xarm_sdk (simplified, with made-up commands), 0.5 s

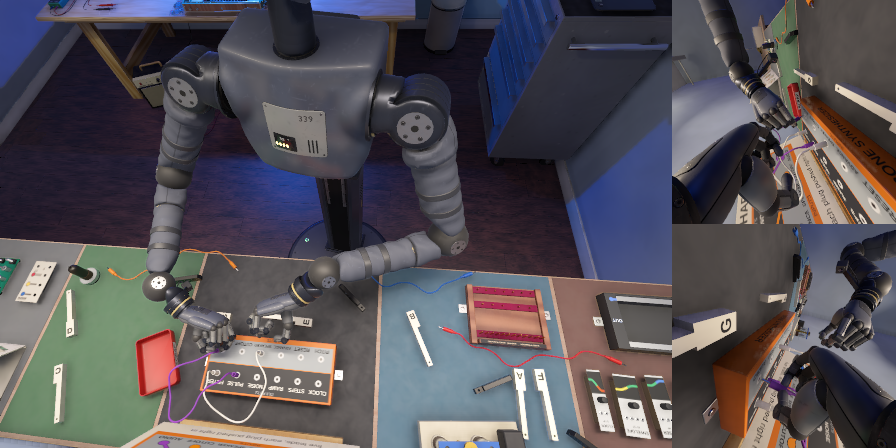R 542 -132 82, 79 37 -49, -41 91 1, 0, tips 18 35 106, 19 55 108, 7 45 62, -10 43 56, -22 41 51. L 486 -9 135, 87 0 -49, -2 100 -4, 15, tips 17 -25 106, 17 -68 108, 6 -43 74, -10 -40 66, -21 -39 59. Base. Camera 541 228 944, -43 -18 -88, -26 96 -6
right.set_servo_cartesian([542.2, -131.6, 82.3, 178.5, 60.9, -156.8])
right.set_gripper_position(0)
right.move_thumb(18.1, 35.2, 106.3)
right.move_index(19.4, 54.7, 108.2)
right.move_middle(6.6, 45.3, 62.5)
right.move_ring(-10.4, 42.6, 55.8)
right.move_little(-21.9, 41.5, 51.0)
left.set_servo_cartesian([486.1, -8.9, 135.2, -175.6, 60.7, -175.1])
left.set_gripper_position(135)
left.move_thumb(17.3, -25.3, 106.3)
left.move_index(17.3, -67.8, 108.0)
left.move_middle(6.0, -43.3, 74.0)
left.move_ring(-10.2, -40.4, 65.9)
left.move_little(-21.2, -39.2, 59.3)
base.move(0.0, 0.0, 0.0)

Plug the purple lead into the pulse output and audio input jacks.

right.set_servo_cartesian([544.9, -130.7, 83.1, 178.7, 60.9, -156.6])
right.set_gripper_position(5)
right.move_thumb(18.1, 41.1, 103.4)
right.move_index(19.6, 48.6, 104.2)
right.move_middle(6.6, 44.6, 63.2)
right.move_ring(-10.6, 42.5, 56.0)
right.move_little(-21.4, 41.2, 51.5)
left.set_servo_cartesian([485.6, -9.1, 135.3, -175.6, 60.7, -175.1])
left.set_gripper_position(137)
left.move_thumb(17.3, -25.0, 106.8)
left.move_index(17.2, -67.6, 108.0)
left.move_middle(5.9, -43.4, 74.2)
left.move_ring(-10.2, -40.4, 65.8)
left.move_little(-20.8, -39.3, 59.5)
